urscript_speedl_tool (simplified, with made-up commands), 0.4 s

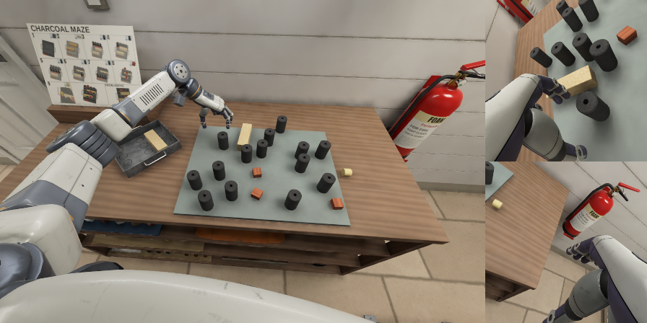R 569 337 121, 0 100 0, 21 0 98, 96, tips 15 -12 123, 21 106 124, 4 106 125, -13 107 122, -28 104 102. L -101 494 564, 0 100 0, -100 0 -7, 74, tips 15 -2 124, 24 -91 126, 7 -91 125, -10 -40 66, -22 -39 59. Base. Head 12 52. Camera 599, 0 79 61, 100 0 0

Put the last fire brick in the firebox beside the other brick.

right: speedl(in_tool([0.000, 0.000, 0.000, 0.00, 0.00, 0.00]), a=5)
right: rq_move(0)
right: set_thumb([0.000, 0.000, 0.000])
right: set_index([0.000, 0.000, 0.000])
right: set_middle([0.000, 0.000, 0.000])
right: set_ring([0.000, 0.000, 0.000])
right: set_little([0.000, 0.000, 0.000])
left: speedl(in_tool([-0.005, -0.206, 0.005, 0.00, 0.01, 0.51]), a=5)
left: rq_move(57)
left: set_thumb([0.000, 0.000, 0.000])
left: set_index([0.000, 0.000, 0.000])
left: set_middle([0.000, 0.000, 0.000])
left: set_ring([0.000, 0.000, 0.000])
left: set_little([0.000, 0.000, 0.000])
set_base([0.000, 0.000, 0.000])
set_head([0.00, 0.00])
